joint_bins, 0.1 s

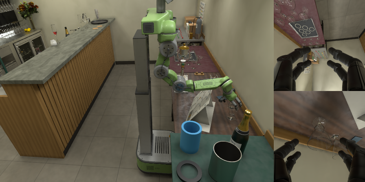R joints 1 -16 52 63 41 -87 -97, 577 -138 162, 43 25 -87, -51 86 0, 99, tips 19 -58 147, 18 58 147, -18 58 147, -18 -58 147. L joints 98 19 65 56 54 -118 -64, 58 820 527, 16 69 -71, -97 23 0, 42, tips 18 29 147, 18 -29 147, -18 -28 146, -18 28 146. Torso joints 819. Base. Camera 53 -1322 1022, -15 83 -53, 99 13 -7

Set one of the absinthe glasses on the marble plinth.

127 135 120 121 125 138 124 201 128 128 128 128 128 128 128 128 128 128 128 128 128 128 128 128 128 128 128 85 128 128 128 128 128 128 128 128 128 128 128 128 128 128 128 128
